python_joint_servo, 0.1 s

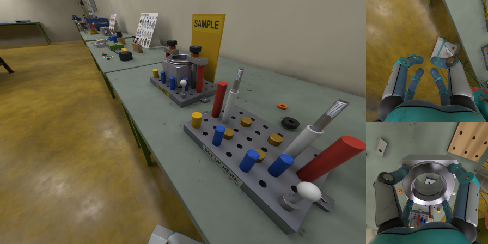R joints 82 79 -63 133 106 -90 -40, 327 -262 1023, -1 1 -100, -41 91 1, 97, tips 0 -52 123, 58 0 123, 0 58 123, -52 0 124. L joints 68 111 -46 120 -64 98 4, 314 443 1110, 1 0 -100, 88 -47 0, 24, tips 0 19 123, 19 0 123, 0 -19 123, -19 0 124. Torso joints 433. Base. Camera 158 25 1033, 71 23 -66, 31 -95 0
right.servo_j([1.429, 1.372, -1.092, 2.329, 1.844, -1.576, -0.705])
right.gripper.move(0.097)
right.move_thumb(0.000, -0.052, 0.123)
right.move_index(0.058, 0.000, 0.123)
right.move_middle(0.000, 0.058, 0.123)
right.move_ring(-0.052, 0.000, 0.124)
left.servo_j([1.179, 1.933, -0.802, 2.090, -1.109, 1.703, 0.073])
left.gripper.move(0.024)
left.move_thumb(0.000, 0.019, 0.123)
left.move_index(0.019, 0.000, 0.123)
left.move_middle(0.000, -0.019, 0.123)
left.move_ring(-0.019, 0.000, 0.124)
torso.move(0.433)
base.move(0.000, 0.000, 0.000)

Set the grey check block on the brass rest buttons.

right.servo_j([1.546, 1.201, -1.109, 2.263, 1.883, -1.605, -0.503])
right.gripper.move(0.082)
right.move_thumb(0.000, -0.014, 0.113)
right.move_index(-0.001, 0.000, 0.104)
right.move_middle(0.000, -0.002, 0.104)
right.move_ring(0.003, 0.000, 0.102)
left.servo_j([1.179, 1.936, -0.803, 2.090, -1.107, 1.702, 0.070])
left.gripper.move(0.025)
left.move_ring(-0.019, 0.000, 0.123)
